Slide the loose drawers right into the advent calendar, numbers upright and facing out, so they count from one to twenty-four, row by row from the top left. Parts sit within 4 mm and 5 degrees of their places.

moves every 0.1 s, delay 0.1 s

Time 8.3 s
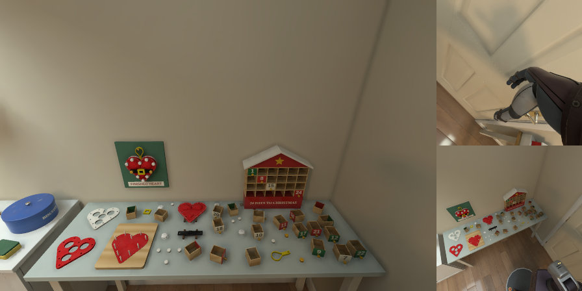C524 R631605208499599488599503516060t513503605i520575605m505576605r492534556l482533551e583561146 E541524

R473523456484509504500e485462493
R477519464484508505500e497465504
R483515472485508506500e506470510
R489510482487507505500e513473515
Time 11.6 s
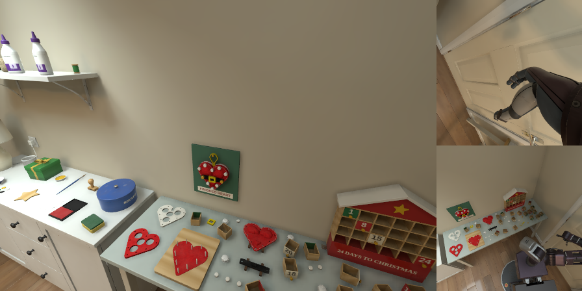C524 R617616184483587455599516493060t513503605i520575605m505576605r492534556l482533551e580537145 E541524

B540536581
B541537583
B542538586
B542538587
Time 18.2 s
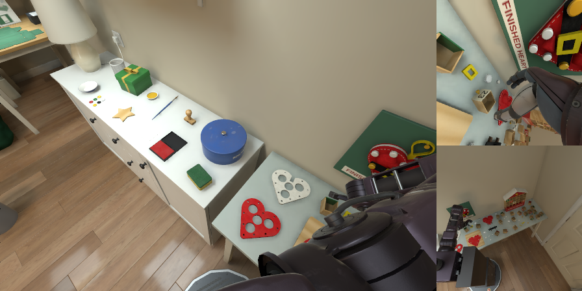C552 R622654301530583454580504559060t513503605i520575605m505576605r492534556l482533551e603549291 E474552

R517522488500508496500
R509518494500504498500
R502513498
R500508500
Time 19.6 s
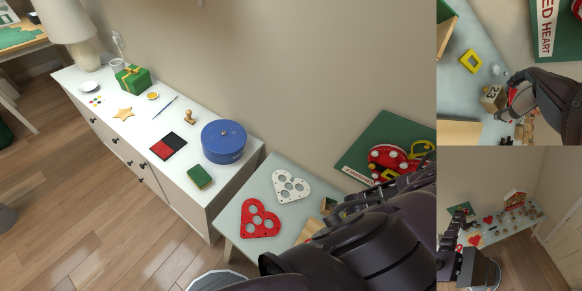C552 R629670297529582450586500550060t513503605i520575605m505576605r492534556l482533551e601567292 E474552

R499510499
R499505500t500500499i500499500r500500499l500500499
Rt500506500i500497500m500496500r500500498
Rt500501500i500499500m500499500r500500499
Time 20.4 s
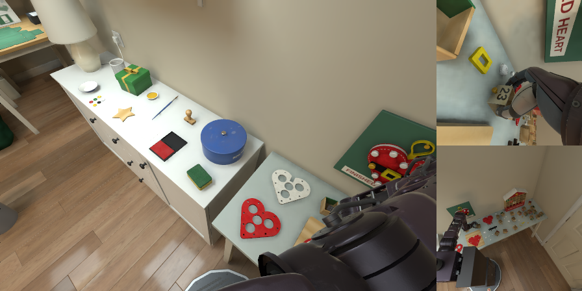C552 R629675297529582451586500551044t513511605i520568606m505567605r492534555l482533550e599572292 E474552

Rt500510499i500497499m500497499r500500499l501500499
Rt501517497i499494499m500494498r500500497l501500498
Rt501519497i499492499m500492498
Rt501519497i499490499m500490498r500500498l501500498
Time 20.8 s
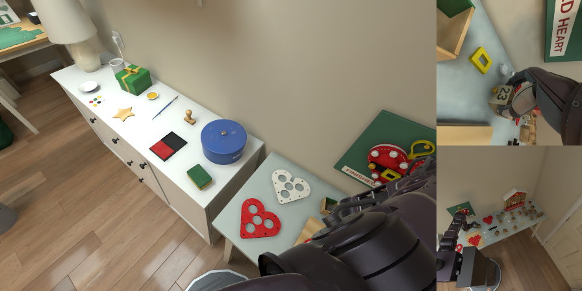C552 R629675297529582451586500551042t513513605i520567605m505567605r492534554l482533549e599572292 E474552

Ri499489499r500500498l500500498
Rr500500498l500500498
Rt501519496r500500498l500500498
hold
R498493499r500500498l500500498
R497482499
R495472500500504501500
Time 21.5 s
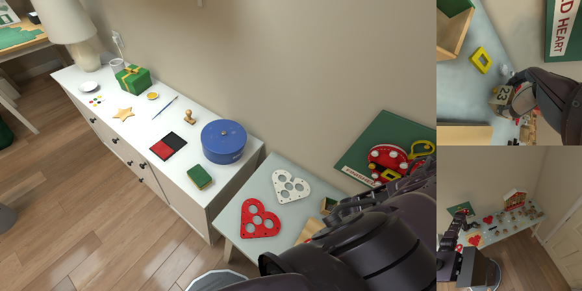C552 R629674296529582451586500551041t513513605i520566605m505566605r492534550l482533545e599572292 E474552

R491466500501510503500r500501498l500501499
R488466500503518505500
R486470499505524506500
R483476499505528506500
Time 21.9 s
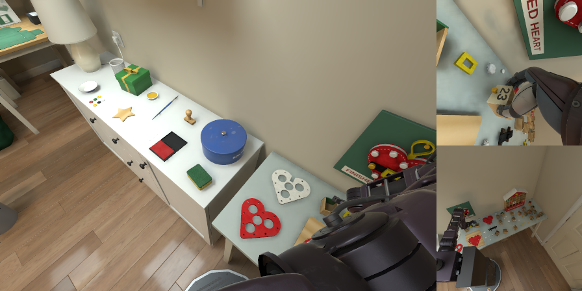C552 R626662296519584449592502539041t513513605i520566605m505566605r492534548l482534544e602559292 E474552

R481481498506529506500
R479484498507530506500r499501499l500501499
R478487498507529505500
R477489499507529504500
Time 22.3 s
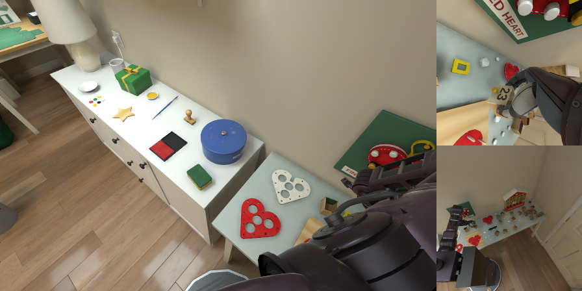C552 R618654296493589455600509501041t513513605i519566605m505566605r492535547l482534543e603549291 E474552

R477490499507529503500
R477491500507529503500
R477491501506529502500
R476492502506529501500
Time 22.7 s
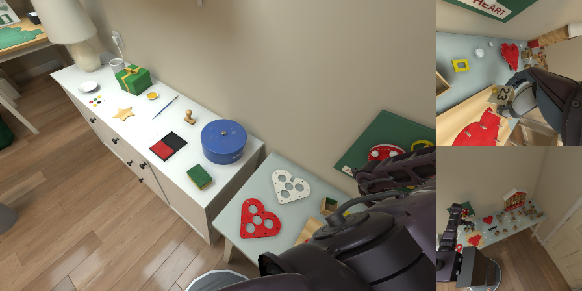C552 R609650296473592471592515463041t513513605i519566605m505566605r491535547l482535543e604544290 E474552

R477493502506529500500
R477494503506529500500
R477494505505530500500e502498495
R476494507504530499500
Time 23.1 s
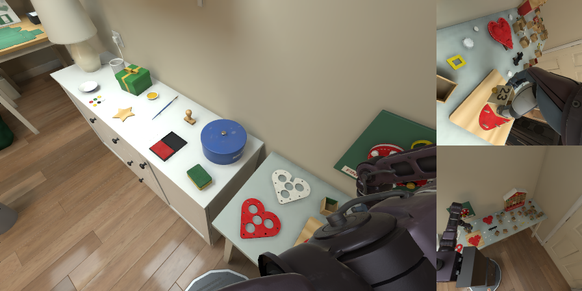C552 R599648298465593493569521431041t513513605i519566605m505566605r491535547l482535543e604541289 E474552

R475495508503530499500
R475496509502529499500
R474497510501530500500
R474498511501530500500
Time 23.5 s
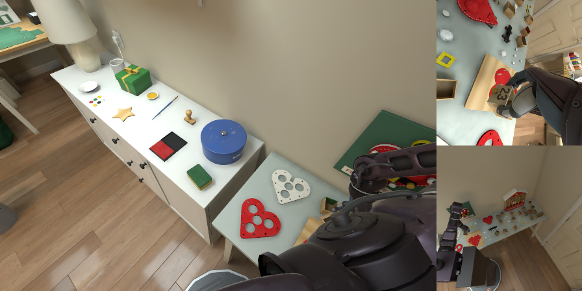C552 R590646301467594512536524410041t513513605i519566605m505566605r491535547l482535543e604540288 E474552

R474499513500530500500
R474499515499530501500
R473500517499530502500
R473501518499530503500
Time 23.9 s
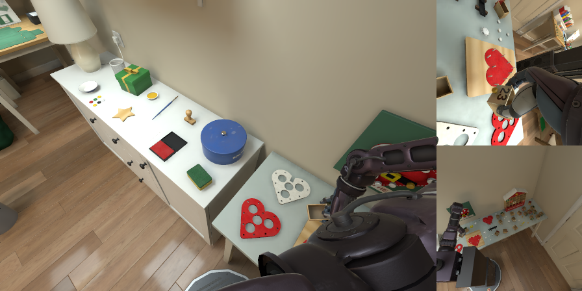C552 R580645307475594524495524403041t513513605i519566605m505566605r491535547l482535543e604542289 E474552

R472503519499529505500
R472504521499529506500
R471505523499529507500
R471506525500529507500
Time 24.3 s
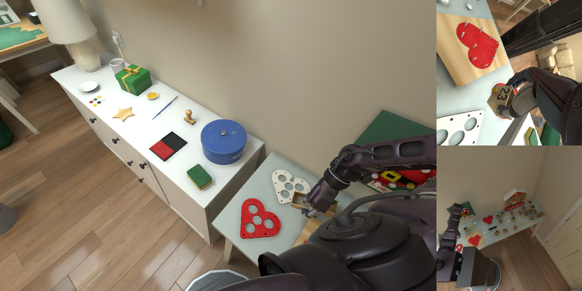C552 R569647315481593531455520413041t513513605i519566605m505566605r491535547l482535543e604546290 E474552

R470507527501529508500
R471507526502529509500
R473507525503528509500
R477507521504526509500
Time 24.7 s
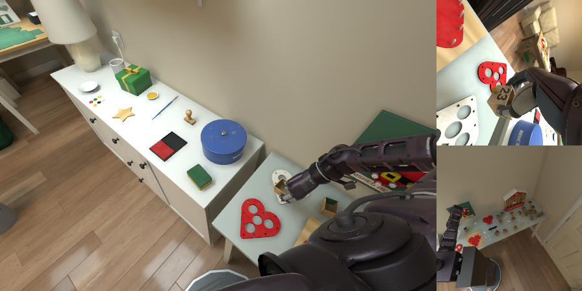C552 R558649325485591539422513438041t513513605i519566605m505566605r491535547l482535543e603552293 E474552

R481505517505522508500
R486503512505518506500
R490502507504513504500
R492502505503510503500
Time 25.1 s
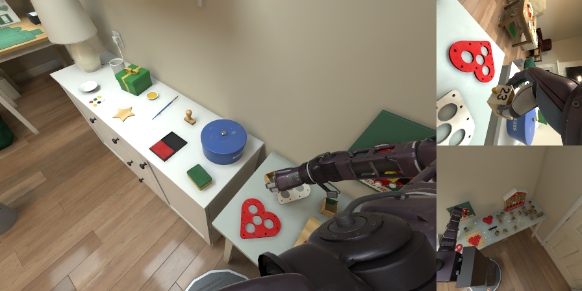C552 R551651333489587548406506467041t513513605i519566605m505566605r491535547l482535543e602556294 E474552

R494501504502509502500
R495500503502507502500
R496500502502506502500
R496500502502506502500
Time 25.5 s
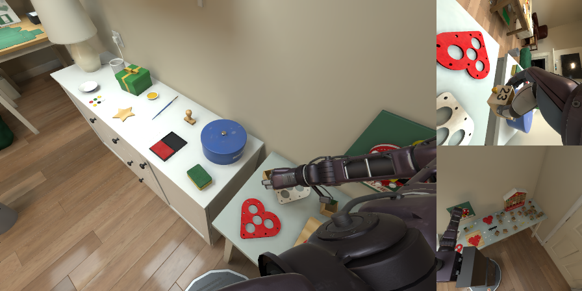C552 R549652335493585551402504479041t513513605i519566605m505566605r491535547l482535543e601557294 E474552

R496500502502506502500
R497500501503506502500
R497501500503506502500
R497501500502506501500t502519497i500491499m499490498r500501500
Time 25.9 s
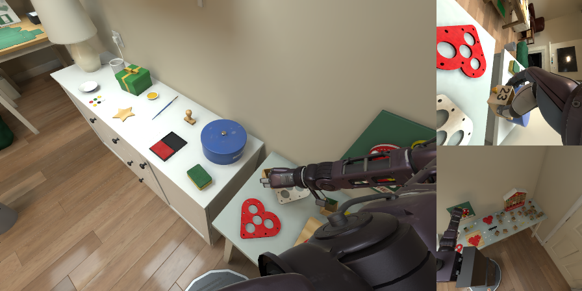C552 R548652336494584554401502487041t513513605i519566605m505566605r491535547l482535543e601558294 E474552

R497500500502506501500
R498499501502506501500
R499500500
R499500500501502500500
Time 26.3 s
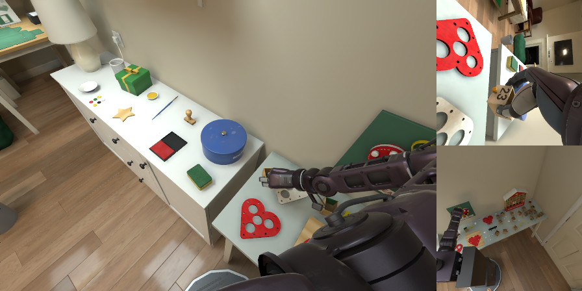C552 R547653336498582557400500496041t513513605i520566605m505566605r491536547l482535543e601559294 E474552

hold
hold
hold
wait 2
B497498498
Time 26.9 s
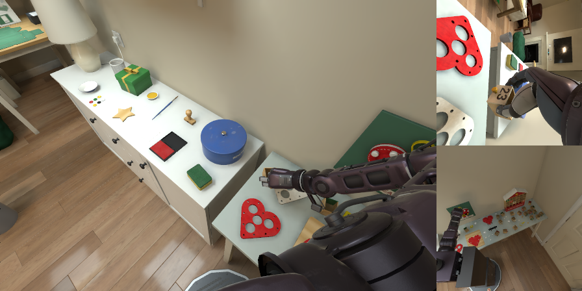C552 R547653336498582558400500497041t513513605i520566605m505566605r491536547l482535543e601560294 E474552

B493494495
B488489490
B482484486
B477479482
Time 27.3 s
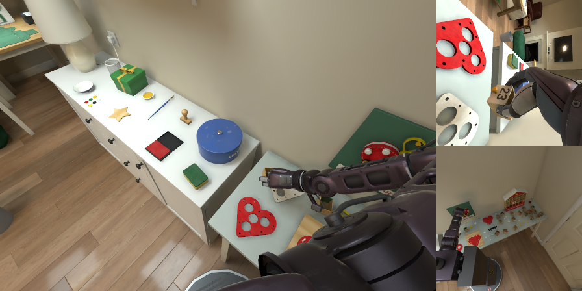C552 R548653336499582558400500497041t513513605i520566605m505566605r491536547l482535543e601560295 E474552

B472475479
B468471475
B463468472
B459465469
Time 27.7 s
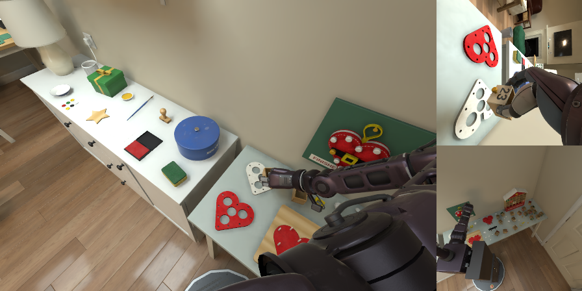C552 R548653336498582558400500497041t513513605i520566605m505566605r491536547l482535543e599560296 E474552

B455462465
B452459463
Rt500519496 B449457461
B446455460
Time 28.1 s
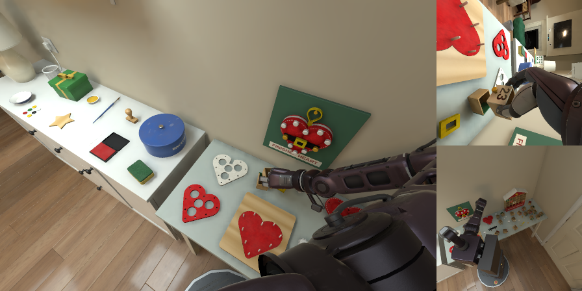C552 R548653336498582558400500497041t513513605i520566605m505566605r491536547l482535543e597560296 E474552

B444453457
B443452457
B441451455
B441451456
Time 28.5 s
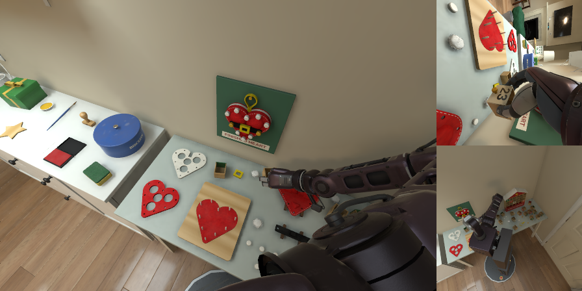C552 R547653336498582558400500497041t513513605i520566605m505566605r491536547l482535543e597560297 E474552

B441451455
B442450456
B443452457
B445453458
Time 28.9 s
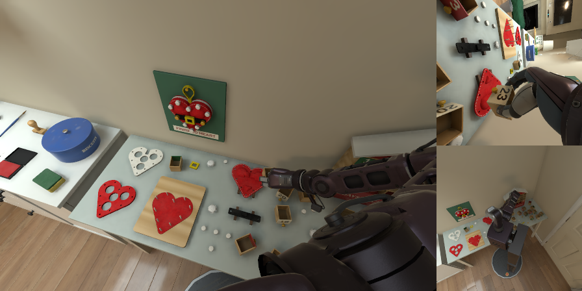C552 R547653336498582558400500497041t513513605i520566605m505566605r491536547l482535543e596560297 E474552

B446455459
R498499498 B449457461
B451459463
B455462466
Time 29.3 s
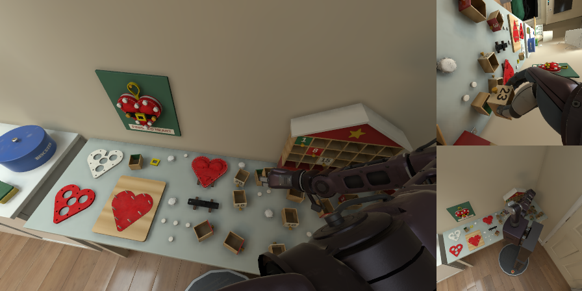C552 R547653336498582558400500497041t513513605i520566605m505566605r491536547l482535543e597560297 E474552

B460465469
B464468472
B468472475
B473477479
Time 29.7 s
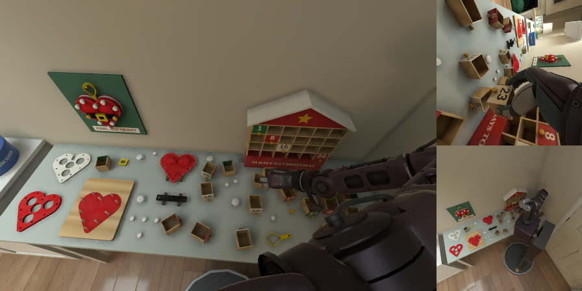C552 R547653336498582558400500497041t513513605i520566605m505566605r491536547l482535543e598560296 E474552

B478481483
B482484486
B488489490
B493494495
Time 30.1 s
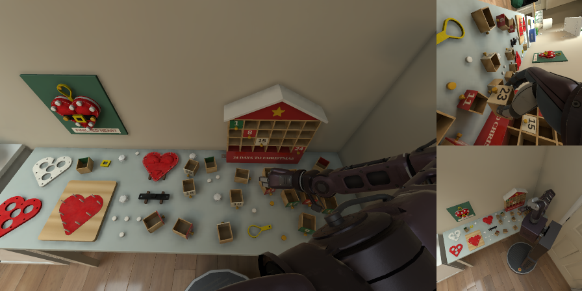C552 R547653336498582558400500497041t513513605i520566605m505566605r491536547l482535543e600560295 E474552

hold
hold
hold
hold
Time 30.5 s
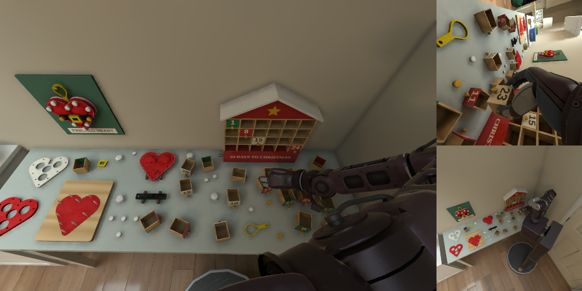C552 R547653336498582558400500497041t513513605i520566605m505566605r491536547l482535543e601560294 E474552

hold
hold
hold
hold
R502502504
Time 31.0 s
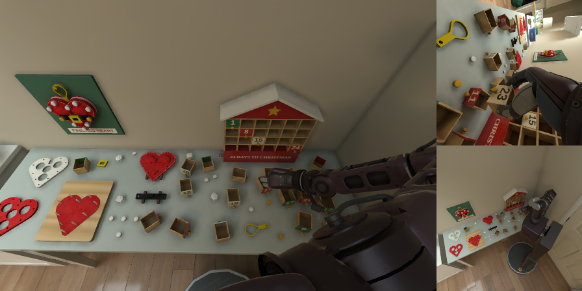C552 R547653336498582558400500497041t513513605i520566605m505566605r491536547l482535543e601560294 E474552

R507505509501501500500
R512506513
R515505515500502500500
R519502517
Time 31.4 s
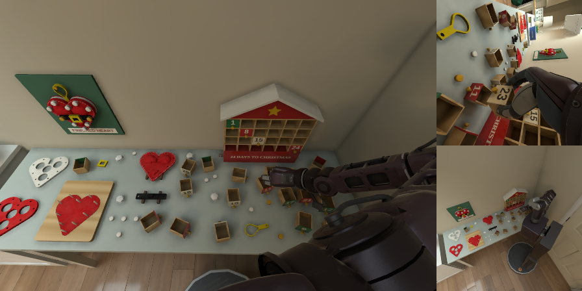C552 R550654340499581558400500498041t513513605i520566605m505566605r491536547l482535543e601561294 E474552

R522499519
R524497521500501499500
R523497522499501499500
R517497524
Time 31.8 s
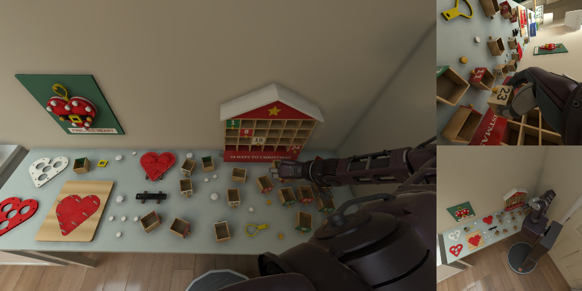C552 R559655347500581558400500500041t513513605i520566605m505566605r491536547l482535543e601561295 E474552

R510498524
R504499521500501500500
R501499516
R500499511
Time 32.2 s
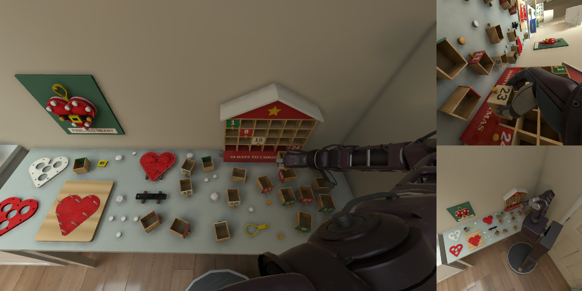C552 R564654357500582557400500500041t513513605i520566605m505566605r491536547l482535543e599563297 E474552

R500499506i499490499m501490497
hold
R499500500
hold
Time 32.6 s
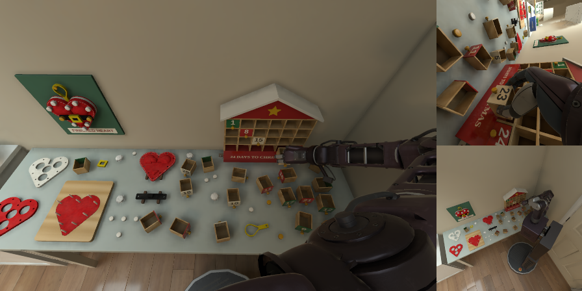C552 R565654360501582557400500501041t512512605i520566606m506566605r491536547l482535543e598564298 E474552

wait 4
R499499500t502519496
R500498503499500501500
R500498505499500502500
R500499506
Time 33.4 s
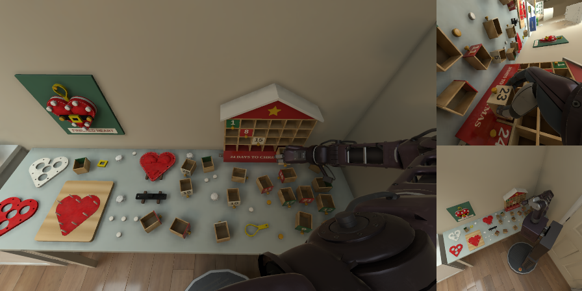C552 R565654361500582557400500501041t513512604i520566606m506566605r491536547l482535543e598564298 E474552

R499500506
R499499505
R499499505
R499499505
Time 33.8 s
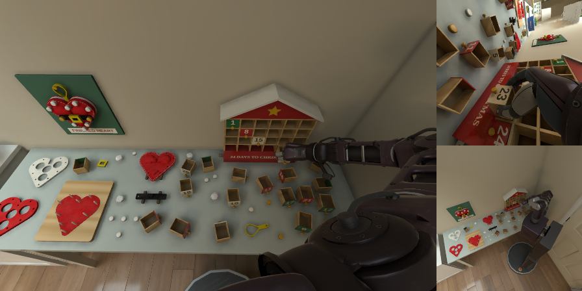C552 R565654363499582557400498501041t513512604i520566606m506566605r491536547l482535543e597565299 E474552

R499500505
R500499506
R499499506
R499499506
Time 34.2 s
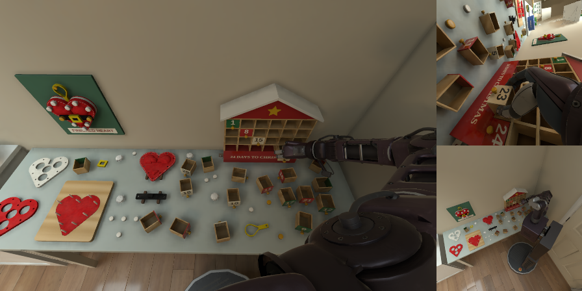C552 R565654365499582557400498501041t513512604i520566606m506566605r491536547l482535543e596566300 E474552

R499500505
R499499505
R500499505
R500499505
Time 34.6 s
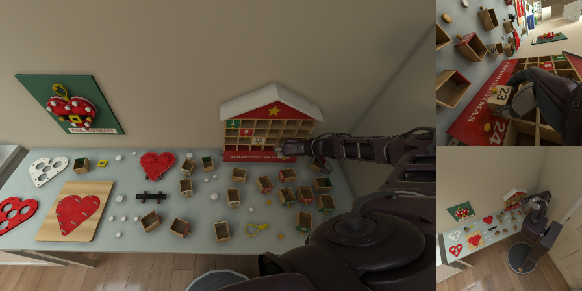C552 R565654368499582557400498501041t513512604i520566606m506566605r491536547l482535543e595567301 E474552

R499500505
R499499505
R499499504
hold
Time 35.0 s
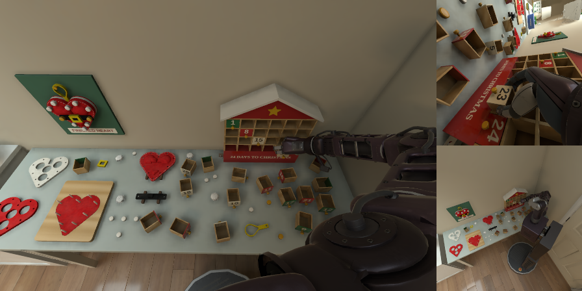C552 R565654370499582557400498501041t513512604i520566606m506566605r491536547l482535543e594568302 E474552

hold
R499499500
hold
Rt502516498i499493499m499492498
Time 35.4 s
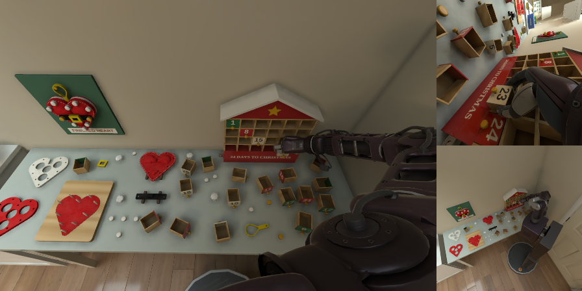C552 R565654371499582557400498501041t513512604i520566606m506566605r491536547l482535543e594569302 E474552

R499499499t501506500i500497500m500497500
Rt500499500i500501500m500501500
Rt500497500i500503500m500503500
R499500498t500496500i500505500m500505500
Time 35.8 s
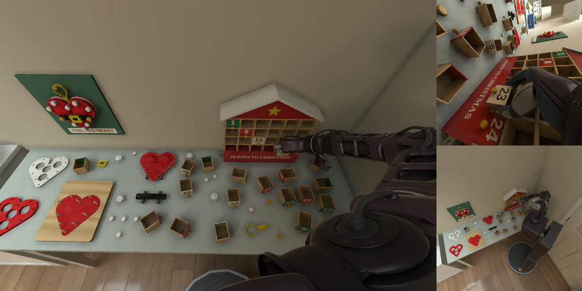C552 R565653371499582557400498501044t513510605i520567606m506567605r491536547l482535543e594569302 E474552

R499500496t500491500i500509500m500509500r500500501l500500501
R499499493t500493500m500507500r500498505l501498504
R500499489501500500500t500496500i500504500r500499504l500499503
R499500484503500500500r500499506l501499505
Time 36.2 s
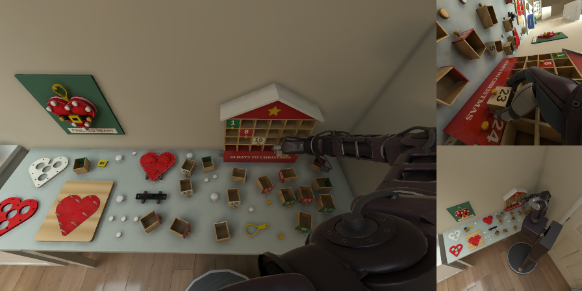C552 R565653369499582557400498501060t513503605i520576606m506575605r491535550l482534545e594568302 E474552

R500500482507500499500t500501500
R500501482510500499500r500499503l501499502
R506501487512499499500l500500501
R511502493513499499500r500500501l500500501
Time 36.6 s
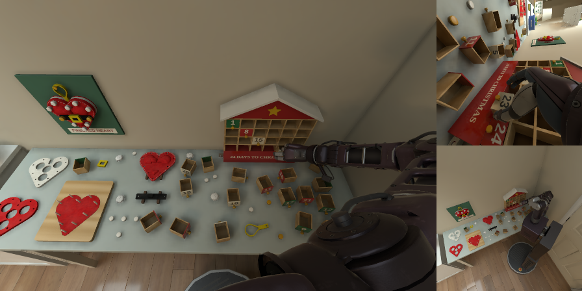C552 R565654363500576565400499501060t513503605i520576606m506576605r491534555l482533549e598566298 E474552

R515502498512500499500l500500501
R515502501511500499500
R511501505508500499500
R504500510
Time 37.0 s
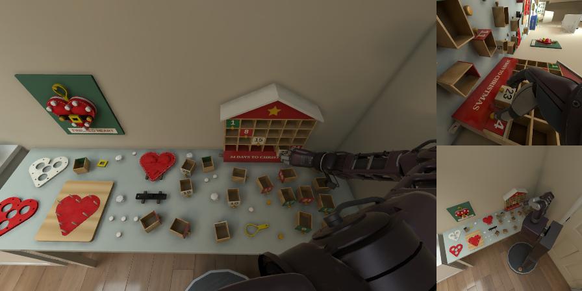C552 R572654363500565576400500500060t513503605i520576606m506576605r491534555l482533550e599568295 E474552

R500500513502500500500
R499500515
R499500513
R499499512
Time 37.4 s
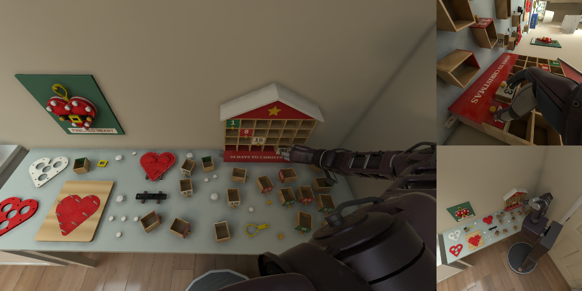C552 R572654368500563578400500500060t513503605i520576606m506576605r491534555l482533550e597571296 E474552

R499499508
R499499505
R499499503
Rm499500500
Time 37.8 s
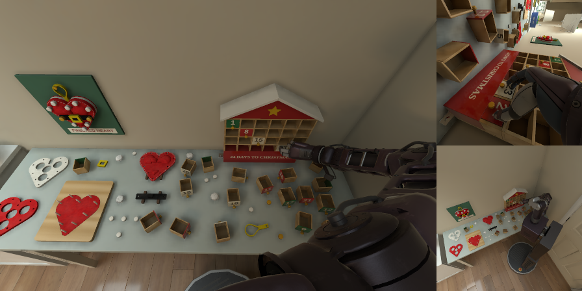C552 R572654371500563578400500500060t513503605i520576606m506575605r491534555l482533550e596573297 E474552

hold
hold
R499499492
R498499482499500500500m498501501
R494500469497497500500
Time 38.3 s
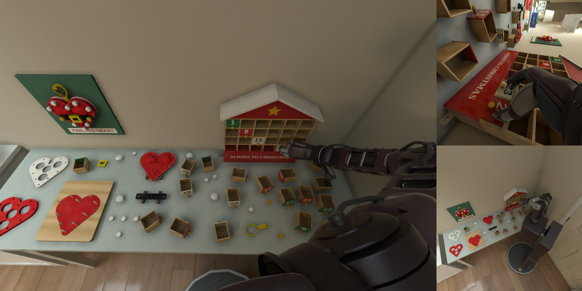C552 R572654371500563578400500500060t513503605i520576606m505575605r491534555l482533550e596573297 E474552

R489501462495494500500m501500500
R479503462492490499500m501500500
R469505464488486499500
R463505468487484498500
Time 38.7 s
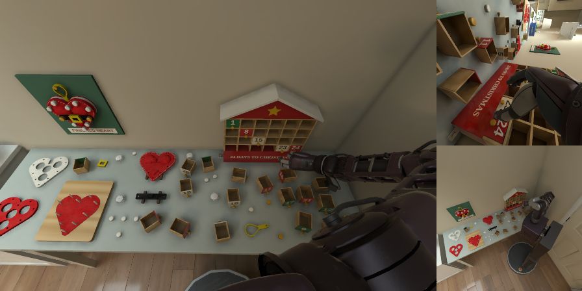C552 R568655357495568573400500493060t513503605i520576606m505576605r491534555l482533550e599567295 E474552

R461504470487485498500
R465506475490488498500
R470509480492490498500
R480513487495494499500
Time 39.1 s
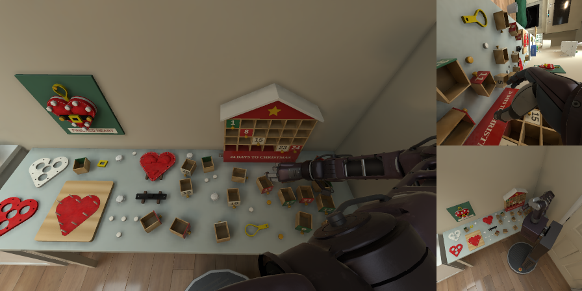C552 R554657345484579559404500473060t513503605i520576606m505576606r491534555l482533550e599565296 E474552

R489515493
R495512497499499500500
R498507499
R499503499
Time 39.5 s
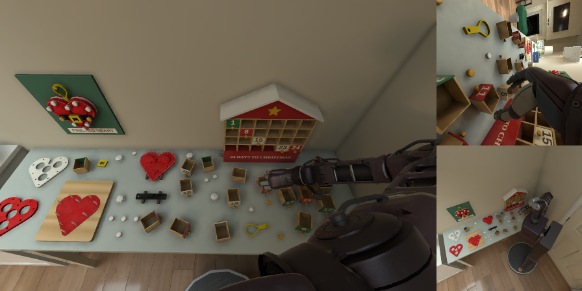C552 R548663341481582554405500468060t513503605i520576606m505576606r491534555l482533550e597570297 E474552

hold
R500500500
hold
hold
hold
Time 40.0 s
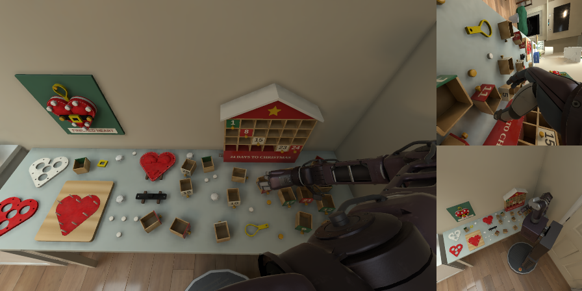C552 R548664341481582554405500467060t513503605i520576606m505576606r491534555l482533550e597571297 E474552

R499509500
R499519500500501500500
R499524499
R499522499t500504500i500497500m500496500
R499517500
